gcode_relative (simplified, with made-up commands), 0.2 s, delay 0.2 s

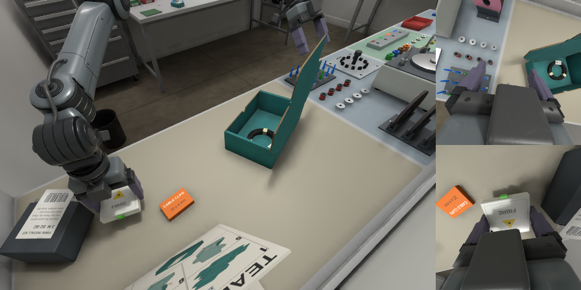R 299 -456 54, 0 0 -100, -25 -97 0, 85. L 245 238 209, 64 4 -77, 6 -100 0, 94. Camera 634 -366 496, -57 33 -75, 55 83 -5

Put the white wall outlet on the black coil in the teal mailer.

T1 G91 G1 X1.7 Y26.6 Z30.9 A-0.1 B-0.2 C3.5 S82.5
